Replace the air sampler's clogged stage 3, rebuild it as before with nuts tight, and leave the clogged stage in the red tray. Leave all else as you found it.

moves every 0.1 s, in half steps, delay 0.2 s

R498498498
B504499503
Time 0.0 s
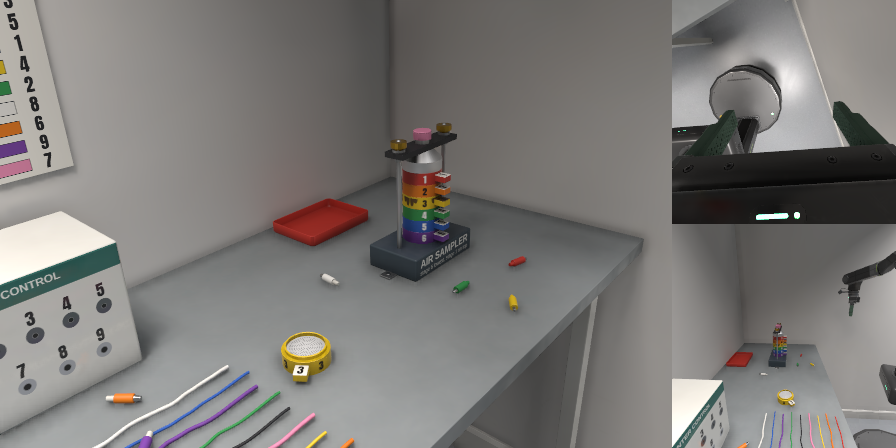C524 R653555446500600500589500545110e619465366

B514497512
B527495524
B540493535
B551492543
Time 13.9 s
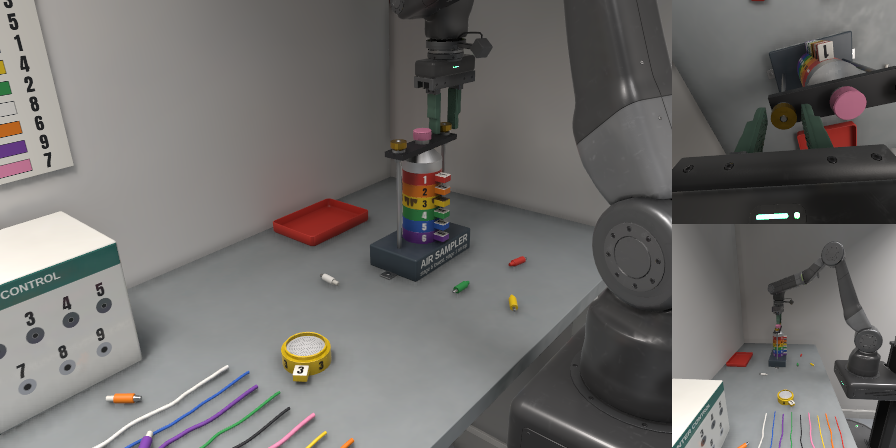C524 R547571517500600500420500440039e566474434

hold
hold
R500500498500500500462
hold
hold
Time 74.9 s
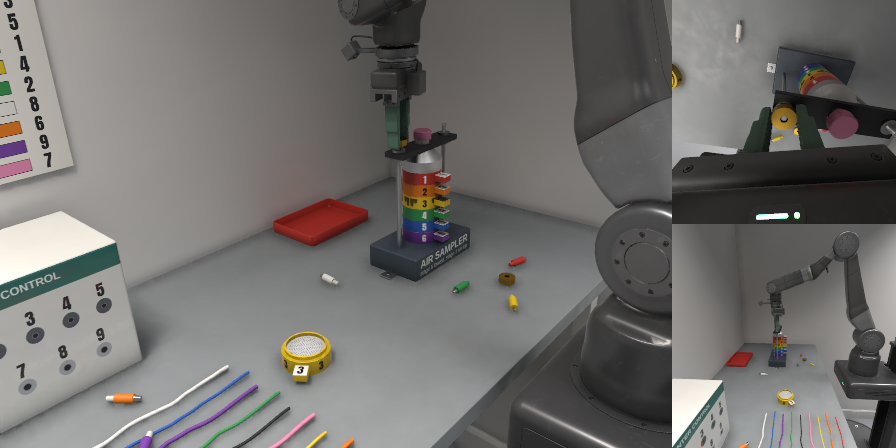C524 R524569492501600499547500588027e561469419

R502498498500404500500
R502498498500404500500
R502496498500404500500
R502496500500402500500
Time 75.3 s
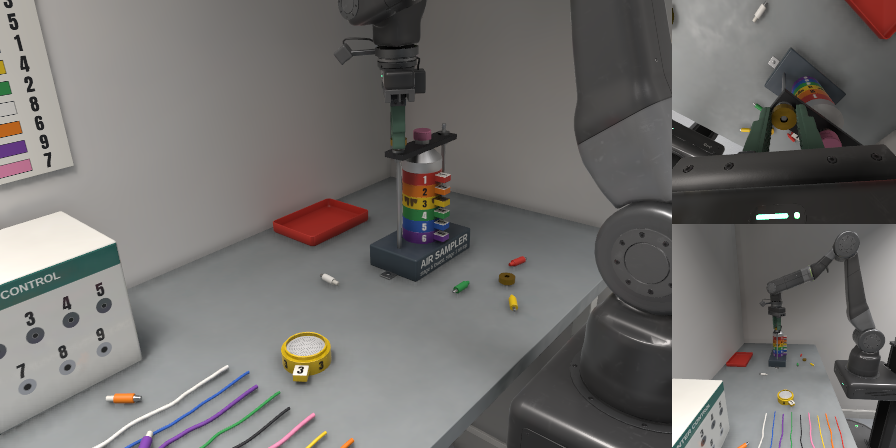C524 R524569492501600500485500599027e561469419

R500496500500402500500
R500494500500404500500
R500494500500404502500
R500494500500404500500
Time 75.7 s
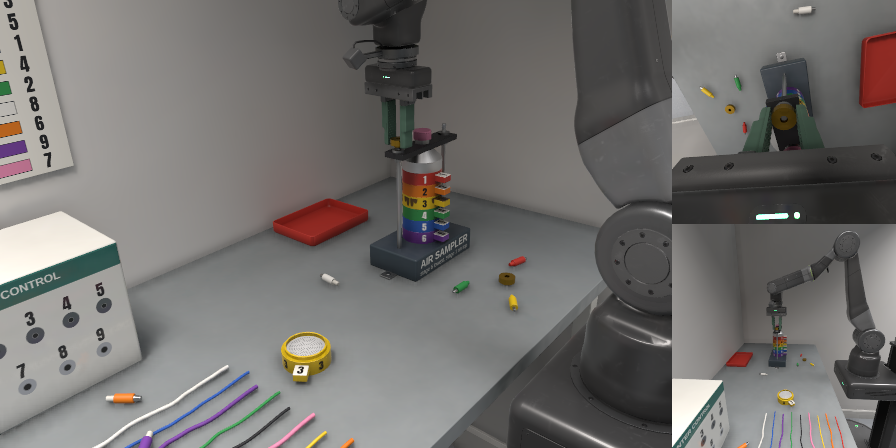C524 R524569492501600500423500564027e562469419

R500494500500404500500
R500494500500402502500
R500496500500402502500
R500498500502426500500
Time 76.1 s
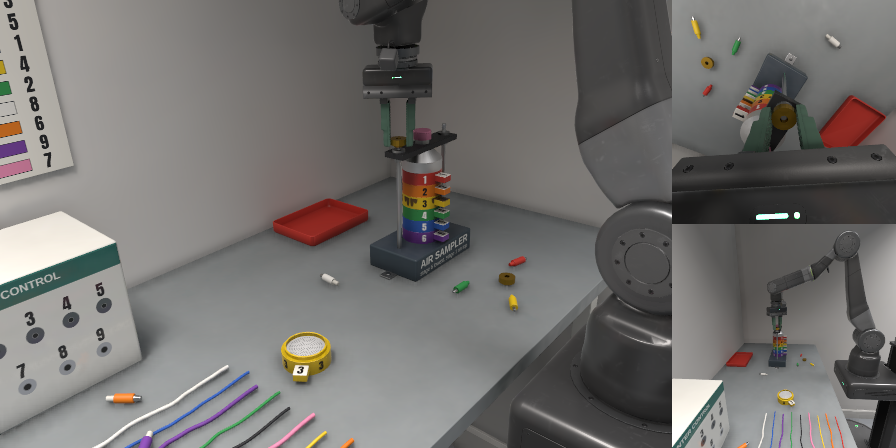C524 R524569492500600500400500498027e562469419

R500498500502464500500
hold
hold
R500480500
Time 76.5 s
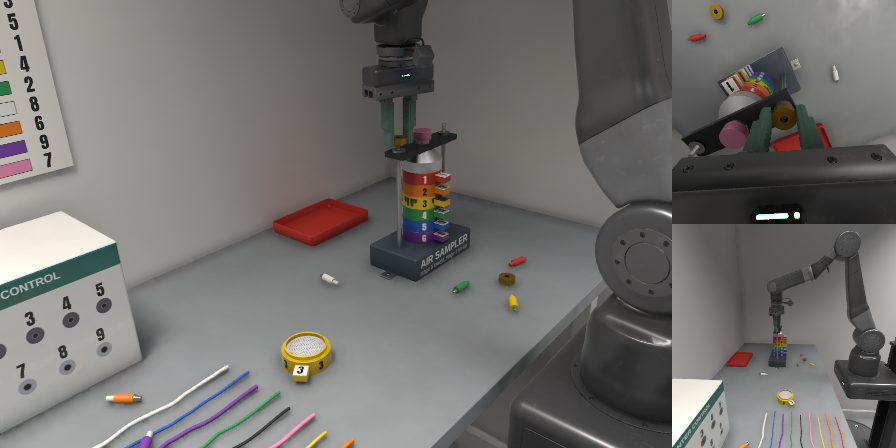C524 R524569492500600500410500456027e562468418

R500464498500504500500
R504460482500516500500
R513466461500534500500
R522480432500562500500
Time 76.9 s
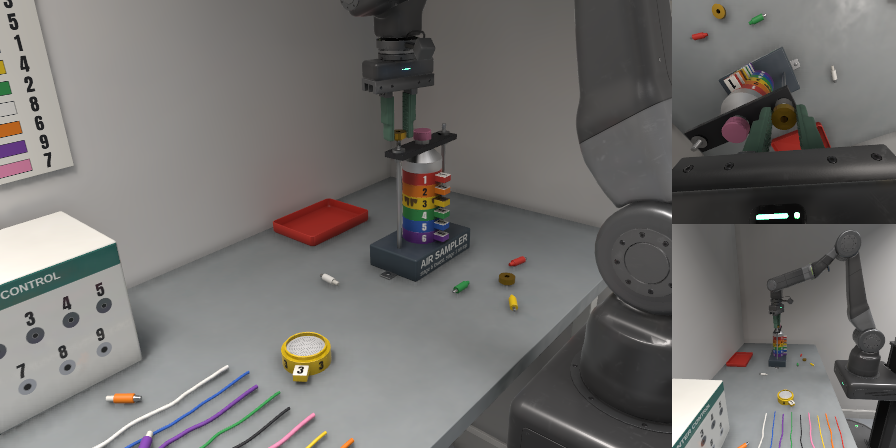C524 R524564492500600500409500458027e564467416

R529494411500584500500
R533500397500596500500
R535502393500602500500
R535512397500606500500
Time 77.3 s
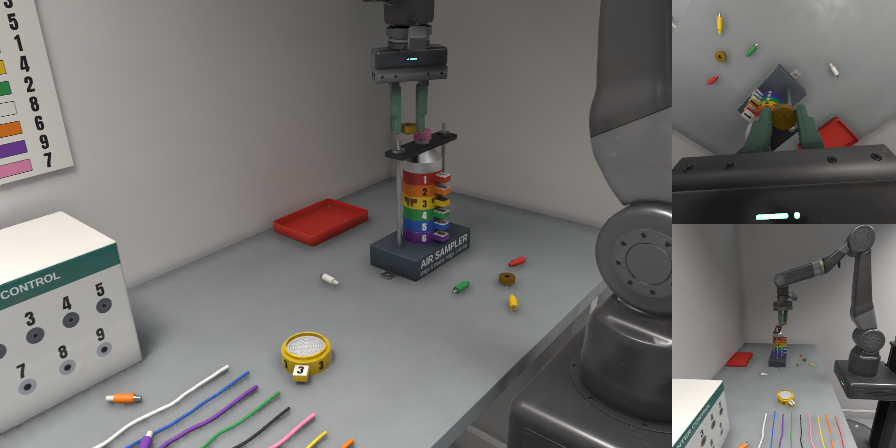C524 R528561477500600501400500506027e573463402

R531528409498606500500
R523560430498604500500
R514590453498600500500
R507610477498592500500
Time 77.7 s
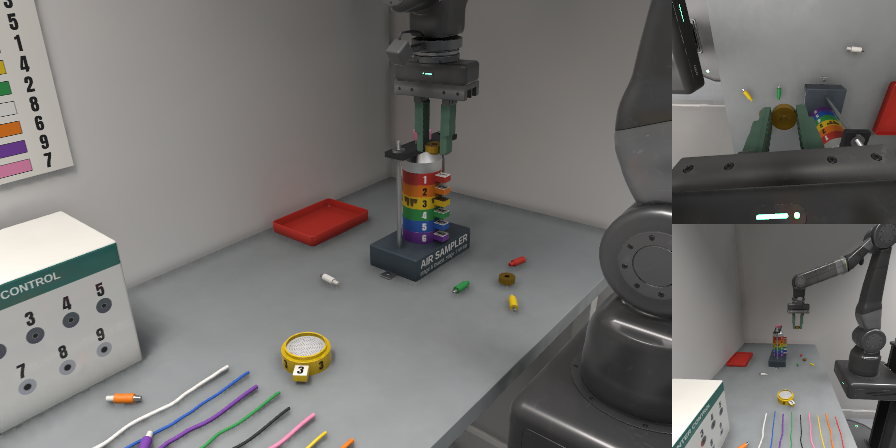C524 R535566456500600501434499575027e583462391

R503620492500586500500
R500626500500582500500
R500626500500578500500
R500624500502578500500
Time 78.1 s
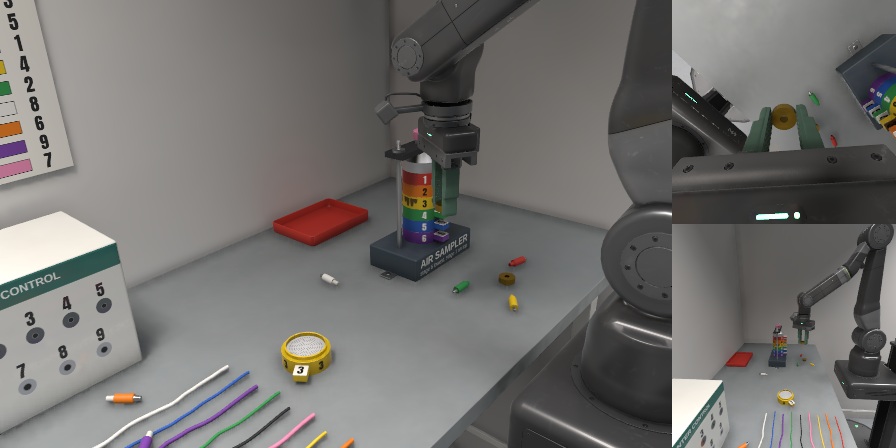C524 R537590451501600500495500600027e569464403

R500620500502576500500
R500606500500566500500
R502586500500550502500
R502558498502528502500
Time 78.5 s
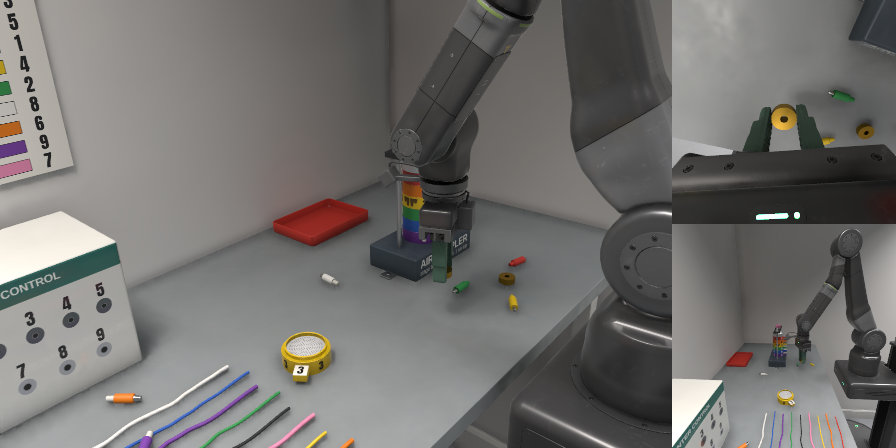C524 R536617451501600500550500587027e547474421

R500534498502510500500
R500516498500502500500
hold
hold
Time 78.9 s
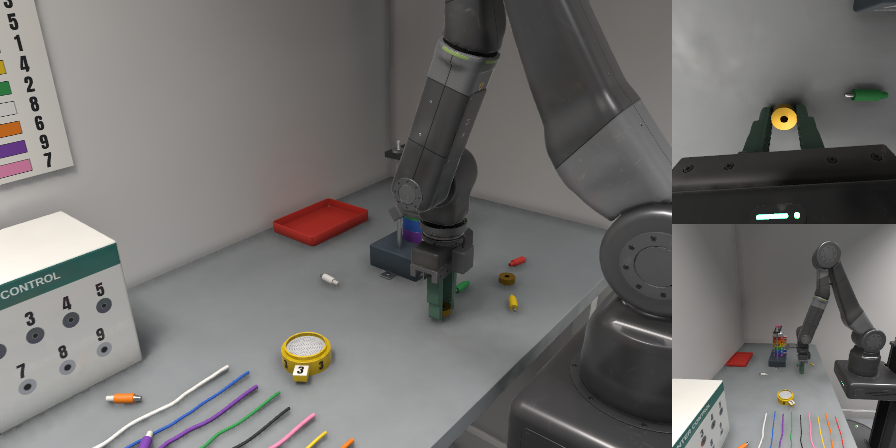C524 R536629451501600500565500576027e539481428

R502500500500500500540
R500500500500500500540
R500500500500500500540
R500500500500498500540
R500500500500498500540
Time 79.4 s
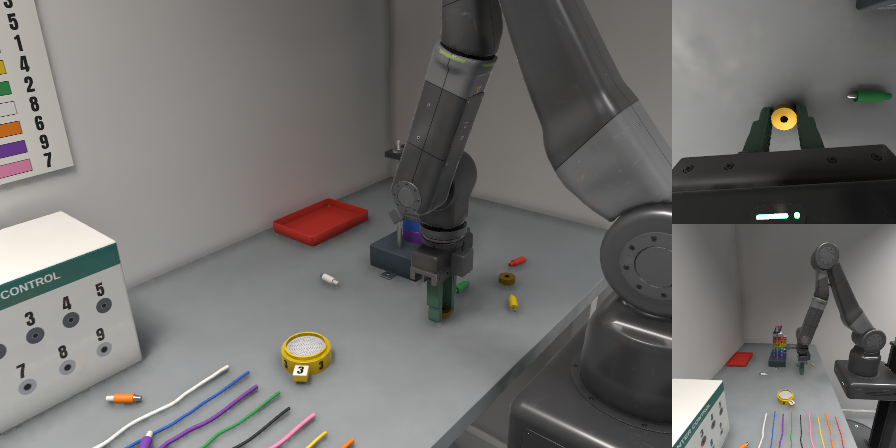C524 R536629451500600499565500576028e539481428

R502498498500500500536
R502498498
hold
hold
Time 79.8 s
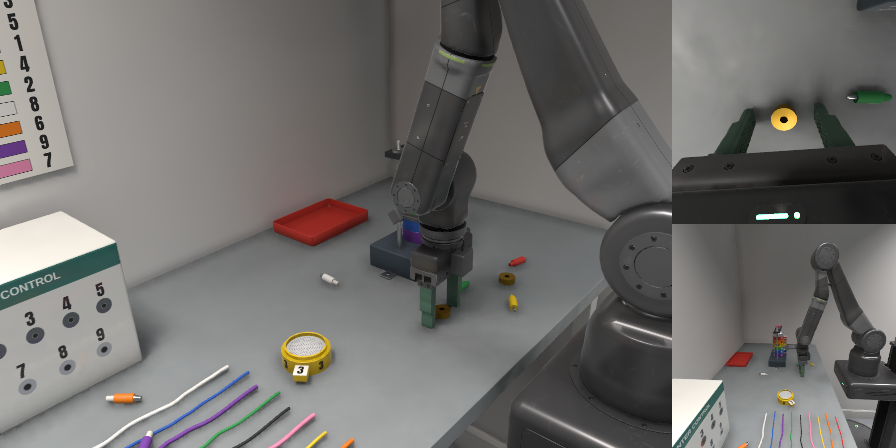C524 R537629451501600499564500577067e539481428

hold
R500496500
R500478500
R503454504502500502500
